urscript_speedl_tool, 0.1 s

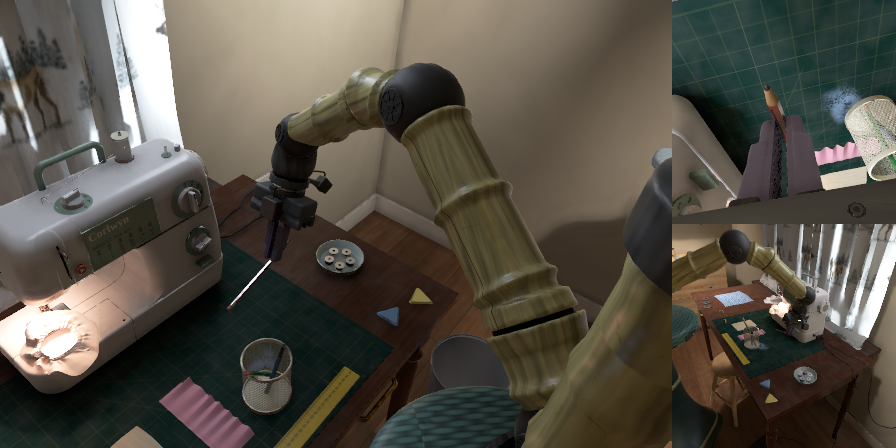R -66 675 721, -17 94 -31, 80 -5 -59, 6. Camera 812, 5 64 77, 100 -7 0

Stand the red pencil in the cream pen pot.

speedl(in_tool([-0.078, 0.124, -0.152, 0.01, 0.61, 0.30]), a=5)
rq_move(240)
